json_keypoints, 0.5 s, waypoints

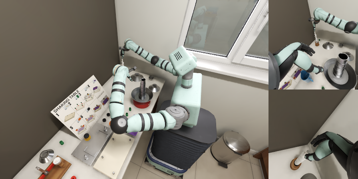R 723 -357 255, 21 16 -96, 61 -79 0, 38, tips 12 14 105, 18 64 106, 3 65 105. L 458 39 339, -31 -42 -85, -80 60 0, 53, tips 13 -6 105, 18 -72 106, 3 -72 106. Base. Camera 144 685 898, 28 -67 -69, -92 -39 0
{"right": {"points": [698.2, -376.5, 370.8, 705.2, -333.9, 255.1, 740.8, -380.0, 254.9], "thumb": [12.5, 13.9, 105.0], "index": [17.6, 64.4, 105.8], "middle": [3.3, 65.1, 105.5]}, "left": {"points": [495.6, 88.5, 442.0, 428.7, 60.5, 339.6, 487.5, 16.8, 339.3], "thumb": [13.1, -6.0, 104.8], "index": [17.7, -71.6, 105.6], "middle": [3.0, -72.1, 105.7]}, "base": [0.0, 0.0, 0.000]}

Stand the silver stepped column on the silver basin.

{"right": {"points": [698.1, -376.8, 370.9, 705.0, -334.0, 255.2, 740.7, -380.3, 255.0], "thumb": [12.7, 13.9, 105.1], "index": [18.0, 64.9, 105.8], "middle": [2.7, 64.5, 105.6]}, "left": {"points": [505.0, 101.1, 433.2, 438.1, 73.6, 330.6, 497.1, 29.8, 330.2], "thumb": [13.2, -6.1, 104.8], "index": [17.7, -71.7, 105.6], "middle": [3.0, -72.3, 105.7]}, "base": [0.1, 0.0, 0.000]}
